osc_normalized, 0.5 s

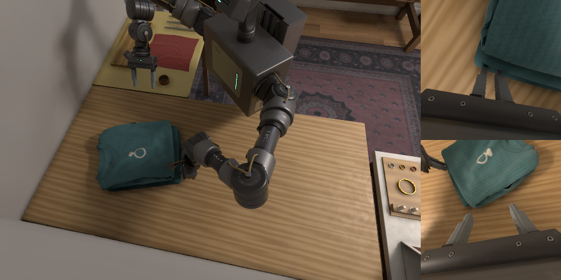R 451 -157 220, 37 43 -83, 74 -68 -2, 70. L 496 214 27, 34 -14 -93, -38 -93 0, 16. Base. Camera 553 583 1016, -22 -40 -89, -85 53 -3

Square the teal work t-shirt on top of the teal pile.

[0.000, 0.000, 0.000, 0.000, 0.000, 0.000, -0.28, 0.056, -0.031, 0.006, 0.000, 0.000, 0.000, 0.71, 0.000, 0.000, 0.000]
